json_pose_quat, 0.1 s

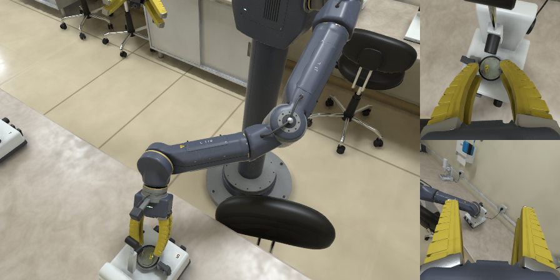R 541 -111 1302, 70 71 -7, 69 -65 32, 110. L 861 198 881, 57 31 -76, 48 -88 0, 41. Camera 1006 538 1711, -50 -42 -76, -65 76 0
{"right": {"position": [0.541, -0.111, 1.302], "rotation": [0.159, -0.620, -0.388, -0.663], "gripper": 0.110}, "left": {"position": [0.861, 0.198, 0.881], "rotation": [0.085, -0.909, -0.230, -0.337], "gripper": 0.041}}

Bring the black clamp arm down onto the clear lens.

{"left": {"position": [0.848, 0.196, 0.911], "rotation": [0.075, -0.916, -0.203, -0.339], "gripper": 0.045}}
